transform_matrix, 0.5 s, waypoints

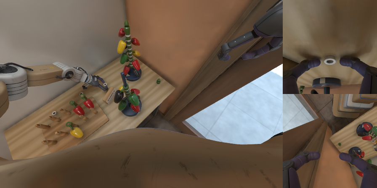R 286 -280 1218, 15 1 -99, -4 100 0, 39, tips 0 -28 130, 0 27 131. L 502 240 782, 24 -42 -88, 86 51 0, 39, tips 0 29 130, 0 -27 130. Base. Camera 80 -4 1436, 45 -3 -89, -6 -100 0
right matrix: -0.987 -0.037 0.154 0.286 -0.036 0.999 0.005 -0.280 -0.154 -0.001 -0.988 1.218; gripper: 0.039; thumb: 0.000 -0.028 0.130; index: 0.000 0.027 0.131
left matrix: -0.443 0.863 0.243 0.502 0.755 0.505 -0.417 0.240 -0.483 -0.001 -0.876 0.782; gripper: 0.039; thumb: 0.000 0.029 0.130; index: 0.000 -0.027 0.130
base: 0.000 0.000 0.000

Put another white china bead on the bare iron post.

right matrix: -0.987 -0.037 0.153 0.287 -0.036 0.999 0.006 -0.280 -0.154 0.000 -0.988 1.218; index: 0.000 0.028 0.131
left matrix: -0.443 0.863 0.244 0.502 0.756 0.506 -0.416 0.240 -0.482 0.000 -0.876 0.782; gripper: 0.029; thumb: 0.000 0.023 0.130; index: 0.000 -0.022 0.130
